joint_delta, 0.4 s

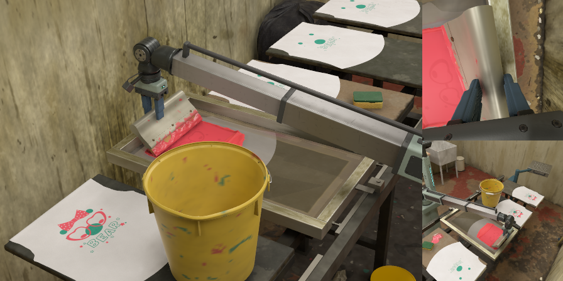R joints -5 102 313 329 0 -100 96, 1168 108 91, 2 0 -100, 100 0 2, 37. Camera 1 1410 1091, 50 -68 -54, -83 -56 -6

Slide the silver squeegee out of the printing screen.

R496515461461485619504488
